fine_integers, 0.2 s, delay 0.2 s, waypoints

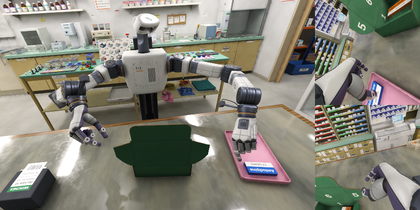R 673 -182 225, 29 69 -67, 92 -38 0, 11, tips 15 28 124, 15 65 125, 6 44 75, -10 40 66, -21 39 59. L 695 342 90, 25 23 -94, -68 73 0, 43, tips 15 -7 124, 15 -86 125, 6 -43 74, -10 -40 66, -21 -39 59. Base. Camera 1041 -15 569, -84 7 -53, 12 99 -5
67307,-18172,22518,-20958,-14002,-9354,1138,1486,2801,12440,1540,6523,12525,639,4354,7483,-985,4010,6571,-2145,3900,5929,69478,34150,8951,-10262,26197,1779,4270,1478,-699,12425,1502,-8596,12522,623,-4341,7391,-1008,-4017,6581,-2146,-3913,5934,0,0,0

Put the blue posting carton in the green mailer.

67409,-18261,22424,-20956,-14000,-9350,1123,1505,2784,12455,1520,6529,12525,620,4324,7357,-1000,3996,6621,-2140,3936,5976,72101,39382,7451,-16113,23400,2899,4209,1456,-671,12423,1506,-8632,12522,625,-4353,7380,-1017,-4037,6561,-2100,-3916,5899,-2,-11,0
